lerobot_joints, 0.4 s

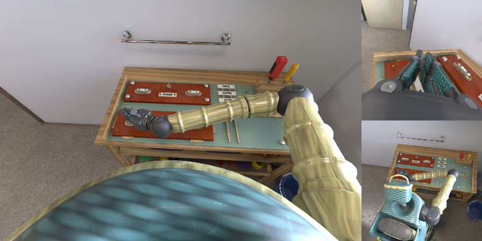R joints 77 11 72 119 -4 42 -97, 503 367 101, 33 88 -33, 94 -34 2, 8. Torso joints 663. Base. Camera 120 16 700, 55 13 -82, 22 -97 0
{"j1.pos": 76.7, "j2.pos": 10.8, "j3.pos": 72.3, "j4.pos": 118.7, "j5.pos": -4.4, "j6.pos": 41.8, "j7.pos": -96.8, "grip.pos": 7, "t1.pos": 663.4, "forward.pos": 0.0, "left.pos": 0.0, "turn_left.pos": 0.0}

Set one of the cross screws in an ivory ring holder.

{"j1.pos": 76.3, "j2.pos": 10.9, "j3.pos": 71.7, "j4.pos": 118.5, "j5.pos": -5.7, "j6.pos": 41.5, "j7.pos": -97.1, "grip.pos": 0, "t1.pos": 663.3, "forward.pos": 0.0, "left.pos": 0.0, "turn_left.pos": 0.0}
